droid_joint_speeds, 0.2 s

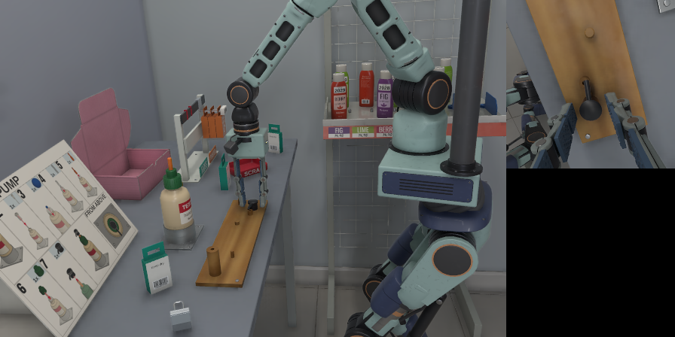R joints -54 32 -28 114 23 40 88, 408 225 42, -1 0 -100, 98 22 -1, 41. Torso joints 348. Base. Camera -109 1242 574, 42 -83 -37, -90 -42 -7

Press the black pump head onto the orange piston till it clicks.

[0.02, 0.03, 0.01, -0.01, 0.01, -0.01, -0.02, 0.91, 0.000, 0.000, 0.000, 0.00]
